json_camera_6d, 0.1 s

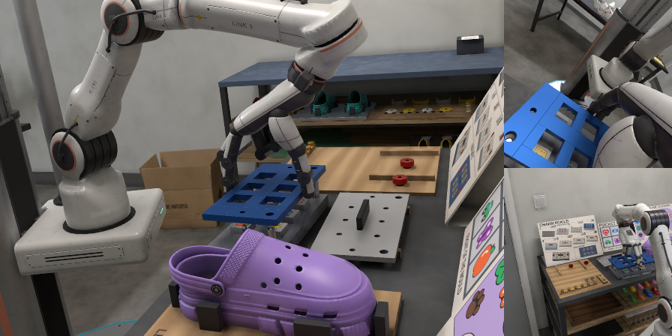R 30 32 967, 12 94 32, -90 -3 44, 126, tips 21 -6 177, 34 142 178, 9 142 178, -14 61 79, -31 59 72. Base. Camera 1224, -11 -94 -31
{"arm": {"position": [0.030, 0.032, 0.967], "rotation": [-0.420, 0.338, -0.842, -0.899, -0.031, 0.437], "gripper": 0.126, "thumb": [0.021, -0.006, 0.177], "index": [0.034, 0.142, 0.178], "middle": [0.009, 0.142, 0.178], "ring": [-0.014, 0.061, 0.079], "little": [-0.031, 0.059, 0.072]}, "base": [0.000, 0.000, 0.000]}

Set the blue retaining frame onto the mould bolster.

{"arm": {"position": [0.030, 0.030, 0.967], "rotation": [-0.421, 0.338, -0.842, -0.899, -0.031, 0.436], "gripper": 0.112, "thumb": [0.022, 0.027, 0.179], "index": [0.033, 0.125, 0.180], "middle": [0.009, 0.125, 0.178], "ring": [-0.014, 0.062, 0.079], "little": [-0.031, 0.059, 0.072]}, "base": [0.000, 0.000, 0.000]}
